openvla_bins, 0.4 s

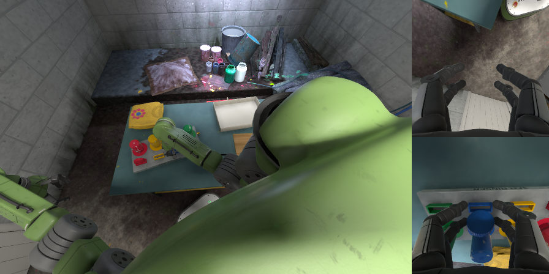R -173 73 777, -3 42 91, -94 29 -16, 44, tips 19 -30 147, 18 30 147, -18 33 147, -18 -32 147. L -628 242 600, 0 48 88, 39 81 -44, 57, tips 19 36 147, 18 -37 147, -18 -37 147, -18 36 147. Base. Head -37 60. Camera 800, 0 -49 -87

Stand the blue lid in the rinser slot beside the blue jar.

129 132 133 128 128 128 90 128 128 128 128 128 128 128 126 128 128 130 127 128 128 128 128 128 128 115 128 128 128 128 128 128 128 128 128 128 128 128 128 128 128 128 128
